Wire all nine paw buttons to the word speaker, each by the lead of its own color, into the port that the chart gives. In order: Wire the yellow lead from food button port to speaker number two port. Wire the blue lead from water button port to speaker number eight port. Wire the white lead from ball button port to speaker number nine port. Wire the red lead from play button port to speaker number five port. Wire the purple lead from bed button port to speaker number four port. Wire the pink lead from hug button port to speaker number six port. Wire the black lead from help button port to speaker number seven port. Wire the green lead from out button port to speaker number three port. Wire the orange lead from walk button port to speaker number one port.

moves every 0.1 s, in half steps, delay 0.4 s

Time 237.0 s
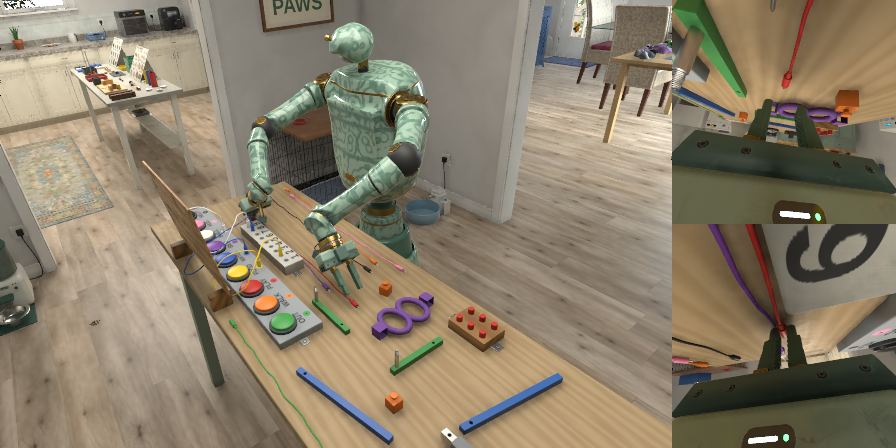C530 R402705629463577551419500441010e421632666 L498695494538571441584500554033e537616532

R536450512500514500500
R550476526502520500500
R542514528502516500500
R528546524502512498500
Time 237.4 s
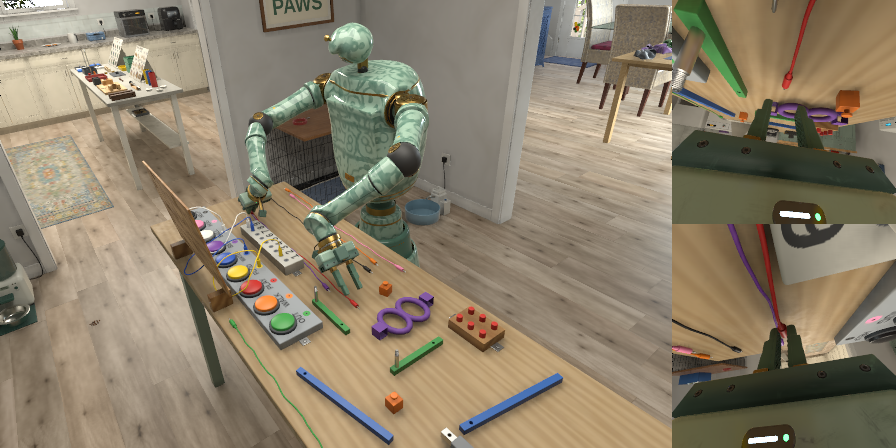C530 R404696629463578551419499442010e417624667 L498695494538571441584500554033e537616532

R512558516
R502554510
R500538506
R500522502498500500514
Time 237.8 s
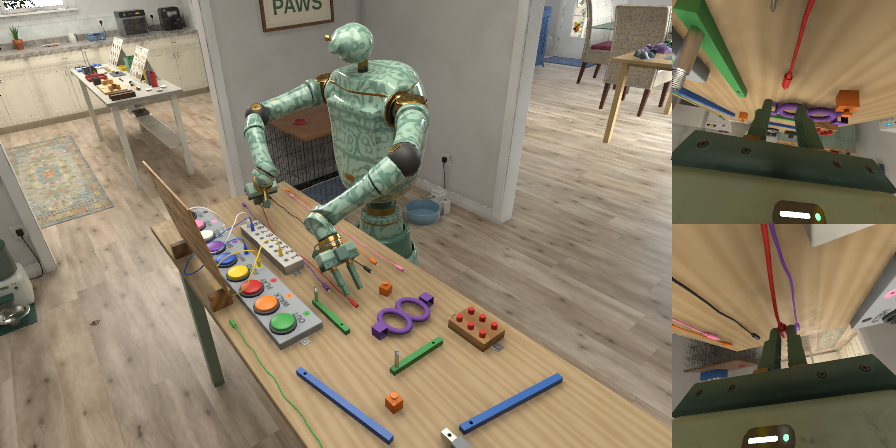C530 R411693633468578554413499450010e417620667 L498695494538571441584500554033e537616532

R502510500498500500509
hold
hold
R500494500
